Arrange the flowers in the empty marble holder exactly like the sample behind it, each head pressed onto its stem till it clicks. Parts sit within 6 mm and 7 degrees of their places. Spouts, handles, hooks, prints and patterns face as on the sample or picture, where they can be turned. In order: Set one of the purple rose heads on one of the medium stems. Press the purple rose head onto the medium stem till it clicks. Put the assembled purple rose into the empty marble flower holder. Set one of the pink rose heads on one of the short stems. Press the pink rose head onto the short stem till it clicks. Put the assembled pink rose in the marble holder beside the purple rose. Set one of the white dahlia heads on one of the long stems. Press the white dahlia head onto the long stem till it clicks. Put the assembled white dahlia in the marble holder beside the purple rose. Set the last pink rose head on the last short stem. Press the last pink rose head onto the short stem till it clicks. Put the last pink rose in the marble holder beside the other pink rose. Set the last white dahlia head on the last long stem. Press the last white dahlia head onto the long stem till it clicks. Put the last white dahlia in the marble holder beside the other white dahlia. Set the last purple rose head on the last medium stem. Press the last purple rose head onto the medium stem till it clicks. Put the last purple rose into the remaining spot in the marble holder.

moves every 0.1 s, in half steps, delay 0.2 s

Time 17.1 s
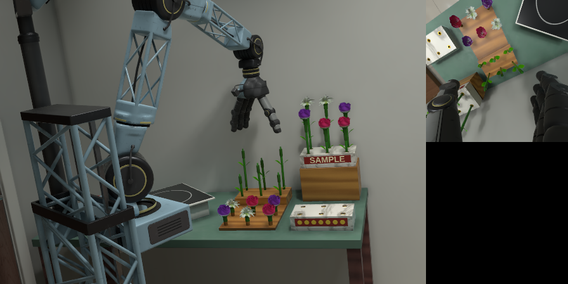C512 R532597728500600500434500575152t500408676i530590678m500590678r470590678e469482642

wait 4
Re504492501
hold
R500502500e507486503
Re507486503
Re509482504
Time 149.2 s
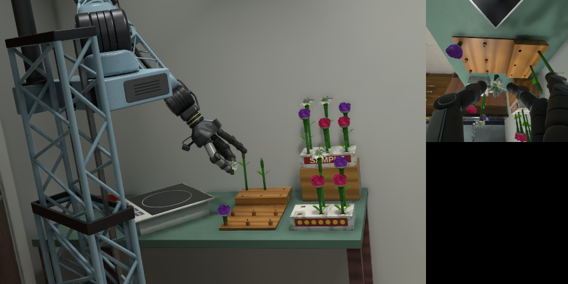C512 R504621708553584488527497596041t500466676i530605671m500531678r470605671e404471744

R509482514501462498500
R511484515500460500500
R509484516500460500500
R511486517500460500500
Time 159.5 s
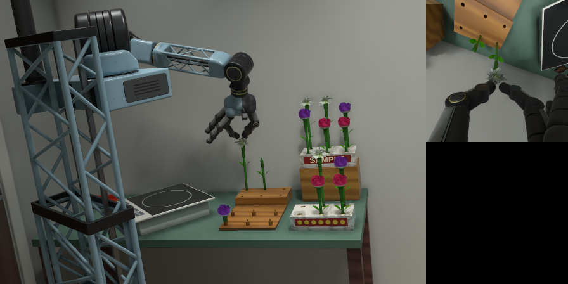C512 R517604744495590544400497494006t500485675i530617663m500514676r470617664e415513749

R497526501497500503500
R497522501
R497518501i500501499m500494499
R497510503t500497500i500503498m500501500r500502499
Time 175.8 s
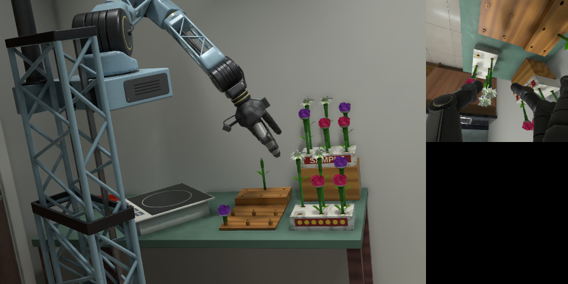C512 R540605678546589500503498600059t500458676i530624657m500540678r470622659e447473746

R482512502500462500500
R481512503502460501500
R482512502501460503500
R483514500501462503500e511558504
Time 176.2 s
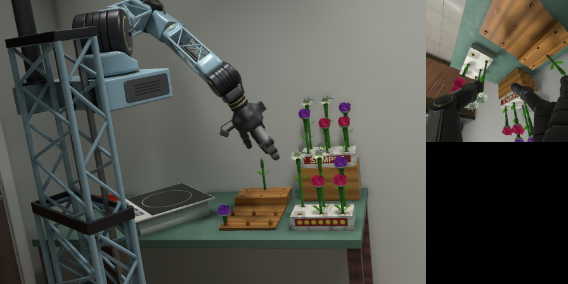C512 R536608680544589513474498597059t500458676i530624657m500540678r470622659e445486749

R483514500502462501500
R480512501502462501500
R482512502499460502500
R485512500499460502500
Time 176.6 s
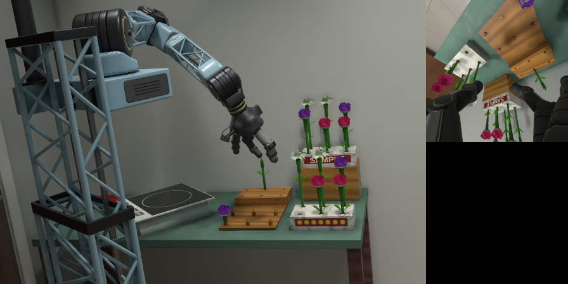C512 R532610680537589525448498585059t500458676i530624657m500540678r470622659e447498749

R483512500501462503500e516554498
R481512499502462501500
R481512499500460500500
R483512500500460500500
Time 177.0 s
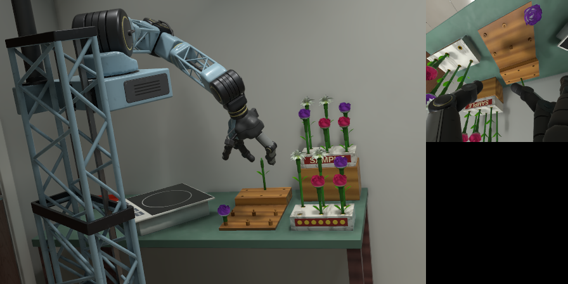C512 R528613681528590533426498567059t500458676i530624657m500540678r470622659e450509749

R483512500501462503500
R483512500501462503500e510552491
R481512499499462502500e502556488
R479514498499460502500e504548491
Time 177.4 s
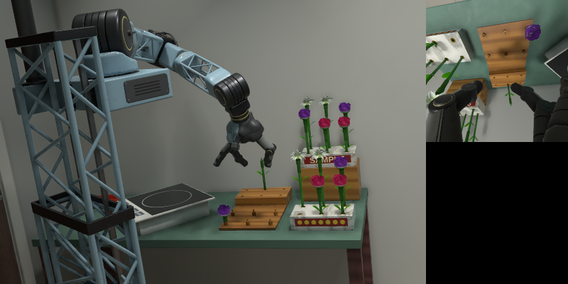C512 R524615681517590539410498544059t500458676i530624657m500540678r470622659e452519747

R481514499500460500500e522514493
R482514497500462500500e530494495
R480514496499462502500e534482496
R477512498499462502500e537468497
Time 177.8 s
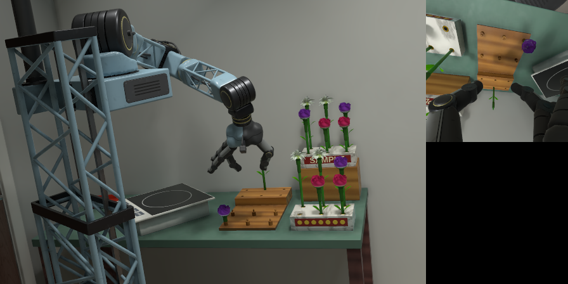C512 R520618681505591541401499516059t500458676i530624657m500540678r470622659e454528746

R477514499499462502500e533468498
R475514497499462502500e514496497
R474516494497462501500e505502498
R471518493498464499500e504496500
